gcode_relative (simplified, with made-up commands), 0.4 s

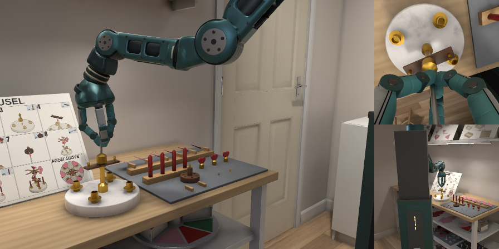R 569 -184 965, -14 -1 -99, -98 12 14, 0, tips 0 -9 151, 3 2 151, -7 4 153. Base. Camera 352 635 1162, 0 -98 -18, -100 0 0

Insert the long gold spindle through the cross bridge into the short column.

G91 G1 X0.0 Y0.0 Z0.0 A0.0 B0.0 C0.0 S14.9
M100 (thumb) 0.0 -28.5 16.7
M100 (index) 35.6 20.1 25.4
M100 (middle) -33.8 20.2 25.6
M100 (base) -0.1 0.0 0.1
